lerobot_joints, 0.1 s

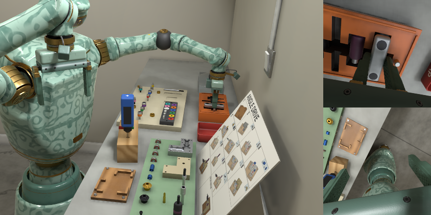R joints 154 64 -100 112 -117 151 -156, 378 -316 312, 1 0 -100, -53 -84 0, 110. L joints 118 49 -114 69 133 -98 65, 604 402 66, 0 0 -100, 30 -95 0, 25. Torso joints 226. Base. Camera 904 -939 631, -35 85 -40, 92 40 4
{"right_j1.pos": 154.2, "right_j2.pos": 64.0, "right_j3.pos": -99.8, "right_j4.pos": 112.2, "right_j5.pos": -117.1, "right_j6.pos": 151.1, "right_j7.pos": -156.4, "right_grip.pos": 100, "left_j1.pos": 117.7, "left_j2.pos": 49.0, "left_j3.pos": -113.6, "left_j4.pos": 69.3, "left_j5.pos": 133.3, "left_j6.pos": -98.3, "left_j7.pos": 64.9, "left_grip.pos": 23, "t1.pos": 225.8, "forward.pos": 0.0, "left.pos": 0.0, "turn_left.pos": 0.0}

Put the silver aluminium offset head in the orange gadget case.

{"right_j1.pos": 154.2, "right_j2.pos": 64.0, "right_j3.pos": -99.8, "right_j4.pos": 112.2, "right_j5.pos": -117.1, "right_j6.pos": 151.1, "right_j7.pos": -156.4, "right_grip.pos": 100, "left_j1.pos": 117.3, "left_j2.pos": 49.2, "left_j3.pos": -113.4, "left_j4.pos": 69.2, "left_j5.pos": 133.1, "left_j6.pos": -97.9, "left_j7.pos": 64.2, "left_grip.pos": 0, "t1.pos": 225.8, "forward.pos": 0.1, "left.pos": -0.1, "turn_left.pos": 0.0}
